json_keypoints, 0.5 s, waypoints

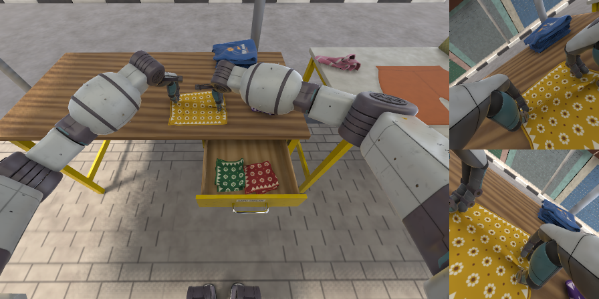R 863 30 821, 0 0 -100, 100 8 0, 33, tips 21 31 153, 30 85 155, 6 85 154. L 851 231 859, 0 1 -100, -100 0 0, 0, tips 22 -54 150, 29 -70 154, 6 -65 152. Base. Head 0 56. Camera 197 0 1407, 56 0 -83, 0 -100 0
{"right": {"points": [862.9, 29.6, 940.5, 836.6, 27.4, 820.5, 889.9, 31.7, 820.6], "thumb": [20.9, 31.3, 153.2], "index": [29.6, 85.1, 154.8], "middle": [5.6, 85.2, 154.4]}, "left": {"points": [851.2, 230.3, 979.2, 841.2, 231.5, 859.2, 861.2, 231.4, 859.2], "thumb": [22.0, -53.5, 150.5], "index": [29.0, -69.8, 153.8], "middle": [6.2, -65.0, 152.3]}, "base": [0.0, 0.0, 0.000], "head": [0.001, 0.976]}

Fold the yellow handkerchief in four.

{"right": {"points": [861.0, 29.5, 936.4, 842.5, 27.9, 816.1, 882.9, 31.2, 816.7], "thumb": [22.3, 42.9, 151.0], "index": [29.6, 76.6, 153.3], "middle": [5.6, 81.4, 153.8]}, "left": {"points": [851.4, 230.3, 978.7, 841.4, 231.5, 858.7, 861.4, 231.4, 858.7], "thumb": [24.4, -71.3, 142.8], "index": [29.0, -54.8, 147.6], "middle": [6.5, -60.8, 150.2]}, "base": [-0.1, 0.0, 0.000], "head": [0.001, 0.975]}
